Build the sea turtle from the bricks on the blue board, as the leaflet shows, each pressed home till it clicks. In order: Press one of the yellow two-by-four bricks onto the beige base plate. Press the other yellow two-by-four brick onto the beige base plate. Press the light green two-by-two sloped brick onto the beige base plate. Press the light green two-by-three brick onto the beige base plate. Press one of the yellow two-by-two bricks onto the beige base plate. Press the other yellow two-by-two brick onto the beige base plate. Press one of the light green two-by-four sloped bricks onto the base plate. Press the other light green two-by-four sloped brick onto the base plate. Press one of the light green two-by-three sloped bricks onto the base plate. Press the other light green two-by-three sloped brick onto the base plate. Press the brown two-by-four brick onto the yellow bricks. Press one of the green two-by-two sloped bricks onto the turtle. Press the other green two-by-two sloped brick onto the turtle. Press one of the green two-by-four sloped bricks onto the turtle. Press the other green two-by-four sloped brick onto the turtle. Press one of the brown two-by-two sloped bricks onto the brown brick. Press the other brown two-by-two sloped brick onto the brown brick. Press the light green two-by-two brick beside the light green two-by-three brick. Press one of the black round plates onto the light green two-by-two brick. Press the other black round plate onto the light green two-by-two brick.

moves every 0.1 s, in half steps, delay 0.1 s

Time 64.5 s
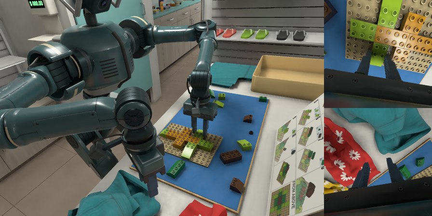C532 R485606328500600500451500587040e410551320 L526630402499600496414501552030e543555475

hold
L500502500500500500510
L500502500500500500507
hold
hold
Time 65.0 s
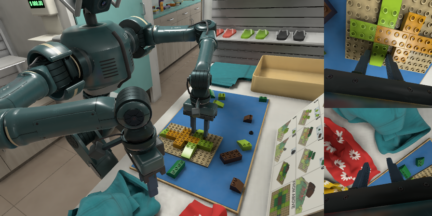C532 R485606328500600500451500587040e410551320 L526631402499600496414501552037e543555475

L500496500
L500478500
L505458498500496500500
L529440489501480498500
